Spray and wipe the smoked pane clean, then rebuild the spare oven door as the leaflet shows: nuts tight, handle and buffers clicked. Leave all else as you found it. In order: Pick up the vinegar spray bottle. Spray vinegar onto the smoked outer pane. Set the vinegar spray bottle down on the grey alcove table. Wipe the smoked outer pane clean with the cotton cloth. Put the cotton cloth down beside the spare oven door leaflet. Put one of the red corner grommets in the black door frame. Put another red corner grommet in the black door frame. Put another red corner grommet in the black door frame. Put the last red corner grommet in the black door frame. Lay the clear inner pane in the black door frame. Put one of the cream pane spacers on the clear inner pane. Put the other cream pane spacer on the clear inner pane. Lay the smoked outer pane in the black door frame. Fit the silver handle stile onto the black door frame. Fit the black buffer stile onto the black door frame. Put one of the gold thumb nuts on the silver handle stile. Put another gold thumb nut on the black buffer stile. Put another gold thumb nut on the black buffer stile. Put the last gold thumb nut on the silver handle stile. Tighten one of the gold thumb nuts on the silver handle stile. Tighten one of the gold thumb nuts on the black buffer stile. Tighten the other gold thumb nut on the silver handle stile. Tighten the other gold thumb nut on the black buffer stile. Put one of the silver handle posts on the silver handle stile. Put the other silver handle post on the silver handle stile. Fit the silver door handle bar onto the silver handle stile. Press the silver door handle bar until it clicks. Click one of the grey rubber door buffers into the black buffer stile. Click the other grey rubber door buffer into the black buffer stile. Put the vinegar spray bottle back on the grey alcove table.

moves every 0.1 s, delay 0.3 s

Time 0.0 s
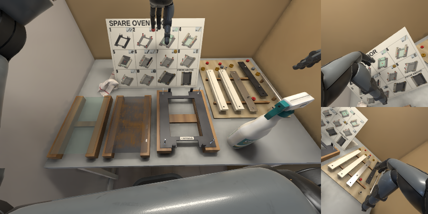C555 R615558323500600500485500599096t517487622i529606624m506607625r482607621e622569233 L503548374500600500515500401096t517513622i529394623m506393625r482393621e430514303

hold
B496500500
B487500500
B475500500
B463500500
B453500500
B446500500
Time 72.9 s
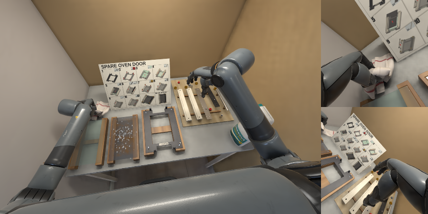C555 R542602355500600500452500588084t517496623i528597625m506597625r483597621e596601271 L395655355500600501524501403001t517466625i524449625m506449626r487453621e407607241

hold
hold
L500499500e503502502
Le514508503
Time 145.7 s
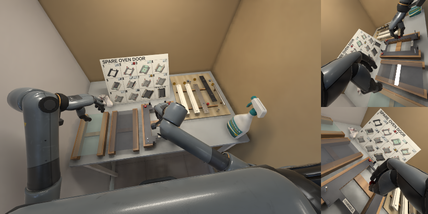C555 R495639329499600500460499592009t517532624i525559625m506557625r487541559e577614257 L426612325501600501441501419045t517484624i526422624m506422624r485422621e417613234

R488512481
R494508490
hold
hold
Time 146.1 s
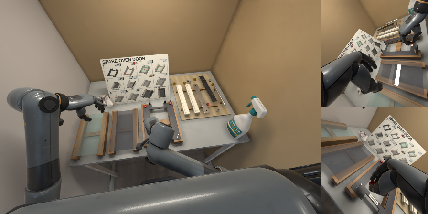C555 R485643314500600500460500592009t517532624i525559625m506557625r487541559e574616252 L426612325501600501441501419045t517484624i526422624m506422624r485422621e417613234

hold
R499500500
R497501499
R496503498
R496503498t500508498i500494498r500501500
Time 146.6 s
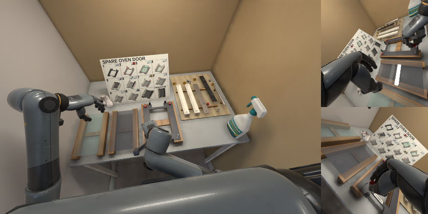C555 R484644312499600500460500592009t517532624i525559625m506557625r487541559e574616251 L425612325501600501441501419045t517484624i526422624m506422624r485422621e417613234

R497504499
R498505500
R499504500
R499503500
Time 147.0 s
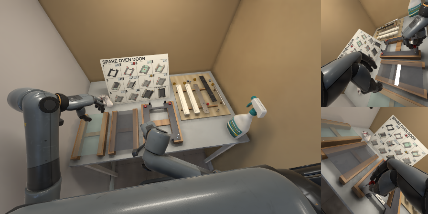C555 R483645311500600500460500592009t516532624i525559625m506557625r487542559e573616251 L426612325501600501441501419045t517484624i526422624m506422624r485422621e417613234

R500503500
R500503500
R500504500
R500504500
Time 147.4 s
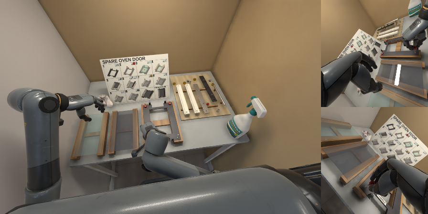C555 R482647311500600500460500592009t516532624i525559625m506557625r487542559e573616251 L426612325501600501441501419045t517484624i526422624m506422624r485422621e417613234

hold
hold
hold
R500506499
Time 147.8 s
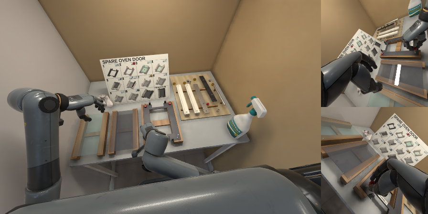C555 R482649311500600500460500592009t516532624i525559625m506557625r487542559e573616251 L426612325501600501441501419045t517484624i526422624m506422624r485422621e417613234

R500513499
R500516500
R501516500
R501513500
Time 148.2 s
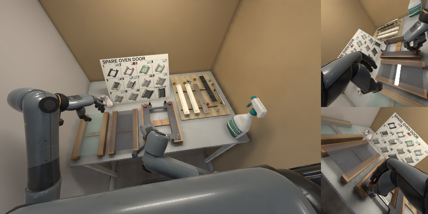C555 R482651311499600500460500592009t516532624i525559625m506557625r487542559e573616250 L426612325501600501441501419045t517484624i526422624m506422624r485422621e417613234

R500509500
R500505500
hold
hold
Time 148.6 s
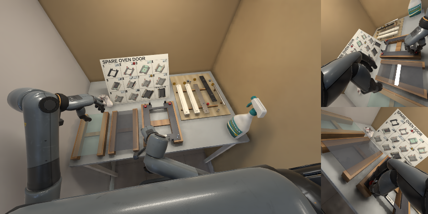C555 R482657311500600500460500592009t516532624i525559625m506557625r487542559e573616250 L426612325501600501441501419045t517484624i526422624m506422624r485422621e417613234

hold
Rt501504499i500497499m500498499
Rt501500500i500499500m500499500
Rt500499500i500501500m500501500
Rt500499500i500502500m500502500
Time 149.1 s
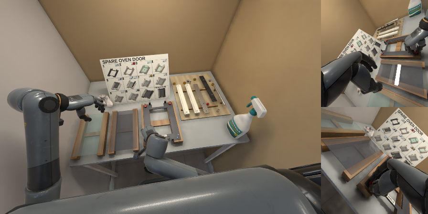C555 R482658311499600500460500592009t516532624i525559625m506557625r487542559e573616250 L426612325501600501441501419045t517484624i526422624m506422624r485422621e417613234

Rt499498500i500503500m500503500
Rt500497500i500503500m500503500
Rt500493500i501508500m500511500r500499503
Rt501496499i501506499m500509499r500499505
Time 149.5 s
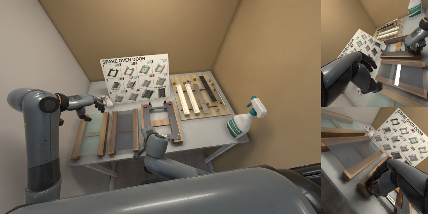C555 R482658311499600500460500592013t516530624i525561625m506558625r487542559e573616250 L426612325501600501441501419045t517484624i526422624m506422624r485422621e417613234

Rr500499505
Rt500501500i500501500r500499504
Rr500499503
hold
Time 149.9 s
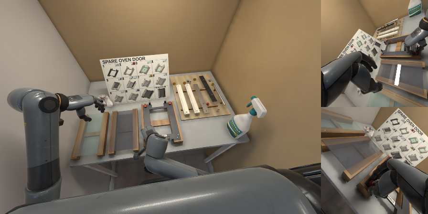C555 R482658311499600500460500592026t517525624i525567624m506568625r487541562e573616250 L426612325501600501441501419045t517484624i526422624m506422624r485422621e417613234

Rm500499500
Rr500500501
R501494500
R501484500
R501471500e499501505
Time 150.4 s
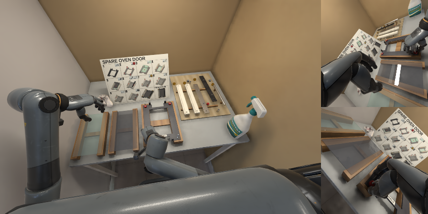C555 R482658311499600500460500592026t516526624i525568625m506568625r487540566e573616250 L426612325501600501441501419045t517484624i526422624m506422624r485422621e417613234

R501458501500501500500e496501508
R513462510500502500500
R532479524500504500500
R546494532500505500500
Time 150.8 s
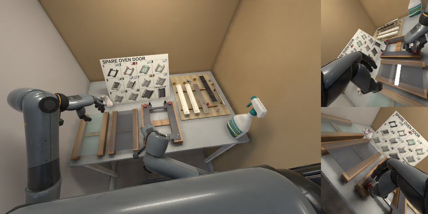C555 R482648311499600500460500592026t516526624i525568625m506568625r487540567e573616251 L426612325501600501441501419045t517484624i526422624m506422624r485422621e416613234

R551499535500506500500
R551499536500506500500
R550499536500506499500
R550499536500506499500
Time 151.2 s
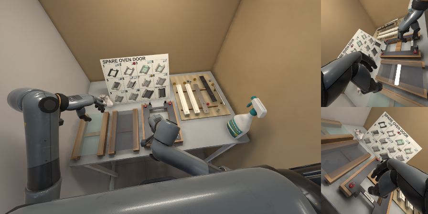C555 R497640322499600500466500594026t516526624i525568625m506568625r487540567e582613252 L426612325501600501441501419045t517484624i526422624m506422624r485422621e417613234

R550500536500506500500e522488506
R551500536501506500500
R551499536501506499500
R550499535500506499500
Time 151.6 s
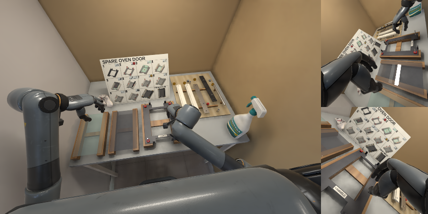C555 R519640338499600499475501597026t516526624i525568625m506568625r487540567e591608253 L426612325501600501441501419045t517484624i526422624m506422624r485422621e417613234

R550499536500506500500
R550499536501506500500
R551499536501506500500
R550499535500506500500
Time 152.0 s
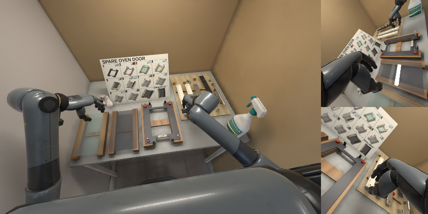C555 R541640354499600499483501599026t516526624i525568625m506568625r487540567e597604257 L425612325501600501441501419045t517484624i526422624m506422624r485422621e416613234

R549500535500506499500
R546507533501505499500
R540517528501505500500
R530523521501504500500
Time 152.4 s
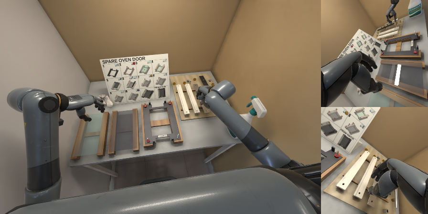C555 R563640370499600499492501600026t516526624i525568625m506568625r487540567e601599264 L425612325501600501441501419045t517484624i526422624m506422624r485422621e416613234

R519523513501503499500
R510516506
R503507501
R500502500500500500500
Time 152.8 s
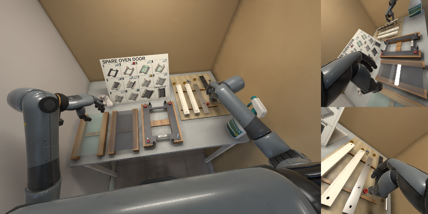C555 R579647382499600500499500600026t516526624i525568625m506568625r487540567e599599270 L425612325501600501441501419045t517484624i526422624m506422624r485422621e416613234

hold
R499500500
hold
hold
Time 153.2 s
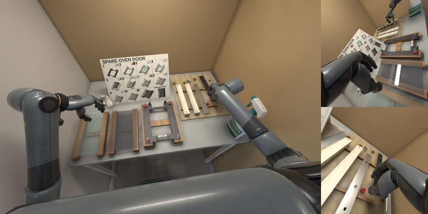C555 R581650383499600500500500600026t516526624i525568625m506568625r487540567e599599270 L426612325501600501441501419045t517484624i526422624m506422624r485422621e417613234

hold
R499499500
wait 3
R500509500500498500500
R501518501500496500500
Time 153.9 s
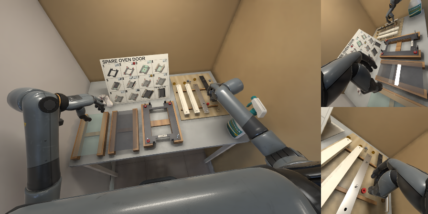C555 R581650383500600500500500600026t516526624i525568625m506568625r487540567e599599270 L425612325501600501441501419045t517484624i526422624m506422624r485422621e416613234

R501521502500496500500
R501520502500496500500
R501517500
R500511499
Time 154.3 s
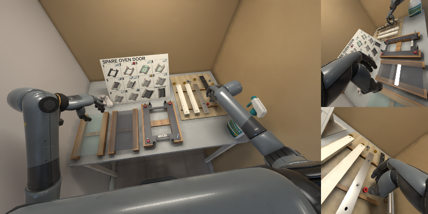C555 R581656383500600500495500600026t516526624i525568625m506568625r487540567e598599271 L425612325501600501441501419045t517484624i526422624m506422624r485422621e416613234

R500505499
hold
R500500500
hold
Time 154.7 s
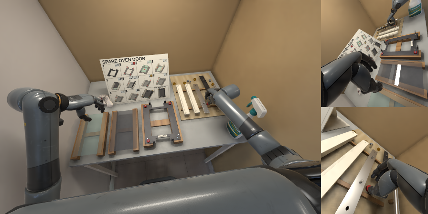C555 R581662383500600500493500600026t516526624i525568625m506568625r487540567e597600272 L425612325501600501441501419045t517484624i526422624m506422624r485422621e416613234

hold
R500500500
R500501500
R500502500
R500503500
R500503500
R500502500501499500500
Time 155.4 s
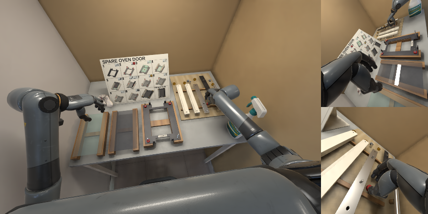C555 R581662383500600500493500600026t516526624i525568625m506568625r487540567e597600272 L425612325501600501441501419045t517484624i526422624m506422624r485422621e416613234

R500502501
R500500500500500500500
Rt501500499
hold
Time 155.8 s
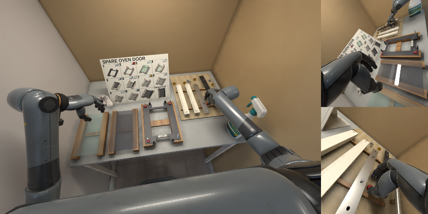C555 R581663384499600501492499600026t516525624i525568625m506568625r487540567e596601272 L426612325501600501441501419045t517484624i526422624m506422624r485422621e417613234

hold
hold
hold
hold
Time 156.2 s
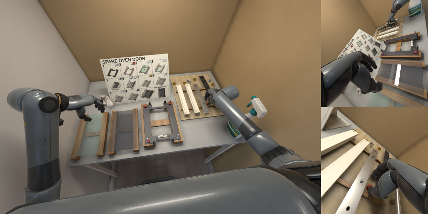C555 R581663383499600500492500600026t517525623i525568625m506568625r487540567e596601272 L425612325501600501441501419045t517484624i526422624m506422624r485422621e416613234

R500500501
R500500503
R500500506
R500500507
R500500507
R500500507
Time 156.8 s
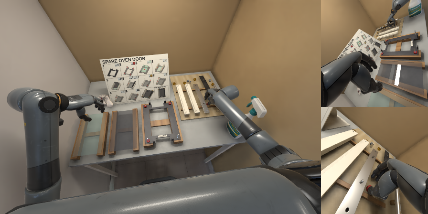C555 R581663385499600500492500600026t517525623i525568625m506568625r487540567e596600273 L425612325501600501441501419045t517484624i526422624m506422624r485422621e416613234

R500500508
R500500507
R499500507
R500500504
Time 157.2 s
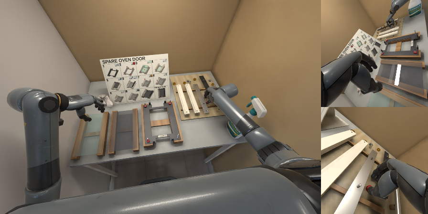C555 R581663388500600500492500600026t517525623i525568625m506568625r487540567e595600276 L425612325501600501441501419045t517484624i526422624m506422624r485422621e416613234

R500499501t499501501
R501493499
R501486498
R500483498
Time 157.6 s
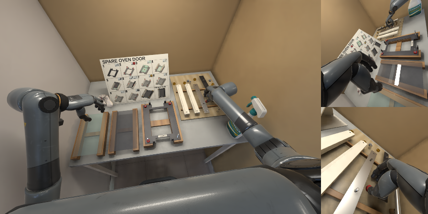C555 R581663390499600500492500600026t517525623i525568625m506568625r487540567e594600278 L426612325501600501441501419045t517484624i526422624m506422624r485422621e417613234

R500484498
R500490498
hold
hold
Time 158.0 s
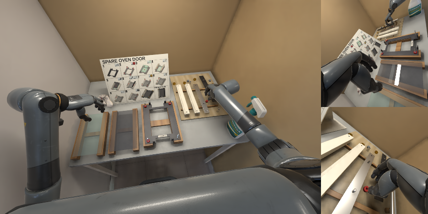C555 R581657389500600500492500600025t516526624i525568625m506568625r487540567e596598277 L425612325501600501441501419045t517484624i526422624m506422624r485422621e416613234

hold
hold
R499505494
R498512489
R498516491
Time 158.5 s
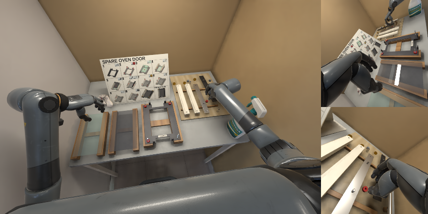C555 R581656389500600500492500600025t516526624i525568625m506568625r487540567e597598276 L425612325501600501441501419045t517484624i526422624m506422624r485422621e416613234

R499517497
R500515499
R500511500
R500506500
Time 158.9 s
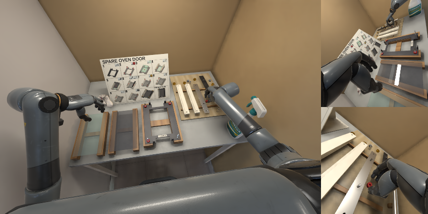C555 R580662386499600500492500600025t516526624i525568625m506568625r487540567e596600274 L425612325501600501441501419045t517484624i526422624m506422624r485422621e416613234

hold
hold
Rt501500499
hold
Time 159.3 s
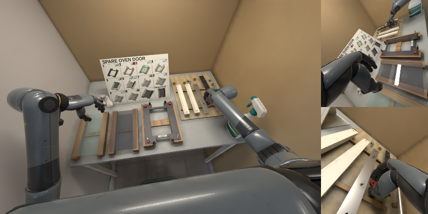C555 R580665386500600500492500600025t516526624i525568625m506568625r487540567e595601274 L426612325501600501441501419045t517484624i526422624m506422624r485422621e416613234

hold
Rt500503500i500497500m500497500
Rt500504500i500495500m500495500
R500501500i499495500m500495500
Rt500504500i499495500m500495500
Ri499495500m500495500
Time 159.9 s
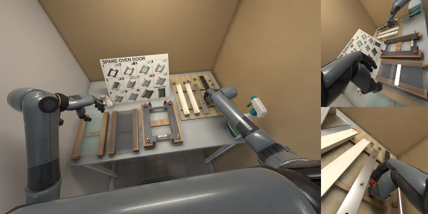C555 R580665386500600500492500600021t517528623i525566625m506565625r487540567e595601274 L425612325501600501441501419045t517484624i526422624m506422624r485422621e416613234

Rt500503500i499494500m500495500
Rt500504500i499494500m500495500
Rt500501500i500498500m500499500
R500501499499500500500t500505499i500497499m500499499r500500499
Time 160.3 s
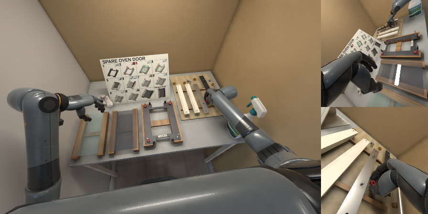C555 R580665386499600500492500600012t517531624i525560625m506559625r487540567e595601274 L426612325501600501441501419045t517484624i526422624m506422624r485422621e417613234

Rt500506498i500497498m500498498r500500497
Rt500508498i500495498m500496498
Rr500500497
Rr500500497
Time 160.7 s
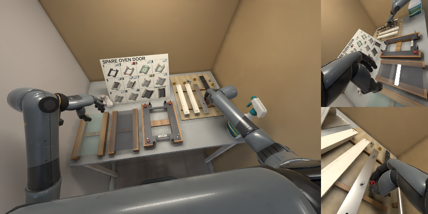C555 R580665386499600500492500600011t517531624i525559625m506559625r487540566e595601274 L426612325501600501441501419045t517484624i526422624m506422624r485422621e417613234

Rt501507499m500496499r500500497
hold
Rr500501498
hold
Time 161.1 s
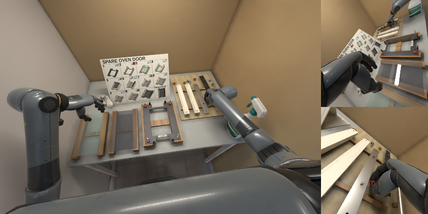C555 R580665386499600500492500600010t517532624i525559625m506558625r487540562e595601274 L426612325501600501441501419045t517484624i526422624m506422624r485422621e417613234

R500499500
R500490500r500501499
R500478500
R500462500
R499451499500499500500
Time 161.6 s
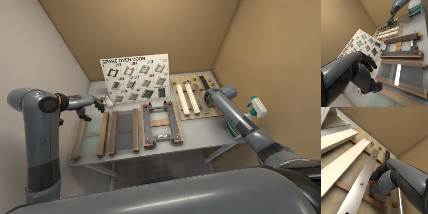C555 R580665385499600499492501600010t517532624i525559625m506558625r487541560e595600274 L425612325501600501441501419045t517484624i526422624m506422624r485422621e416613234

R493453491500497500500
R484463481500493500500
R473480469500488500500
R464493459499484500500
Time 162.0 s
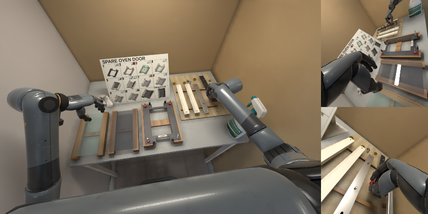C555 R580647385500600500491500600010t517532624i525559625m506558625r487542559e601597272 L425612325501600501441501419045t517484624i526422624m506422624r485422621e416613234

R460499453499482500500
R460500452499482500500
R459501452499482501500
R459501453499482501500
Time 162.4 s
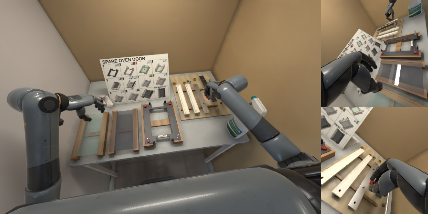C555 R567639370500600500473500596010t517532624i525559625m506558625r487542559e606595261 L425612325501600501441501419045t517484624i526422624m506422624r485422621e416613234

R459501453500482501500
R459501453500482500500
R460501453499482500500
R461502454499483501500
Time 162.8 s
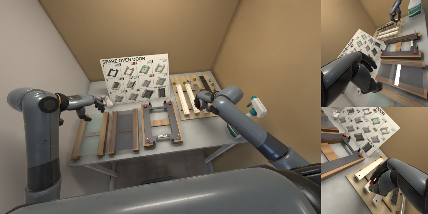C555 R550639349500600500448500585010t517532624i525558625m506558625r487542559e609594250 L425612325501600501441501419045t517484624i526422624m506422624r485422621e416613234

R466506460499485501500
R472510467499487500500
R479512476500491500500
R486511484500494501500
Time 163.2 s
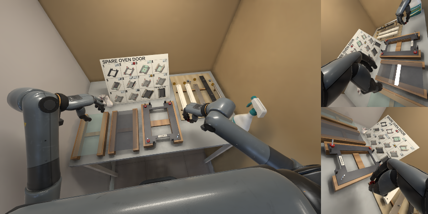C555 R533640329500600500428499569010t517532624i525558625m506558625r487542559e610593245 L426612325501600501441501419045t517484624i526422624m506422624r485422621e416613234

R493507492
hold
Rt502508498m500497499
hold
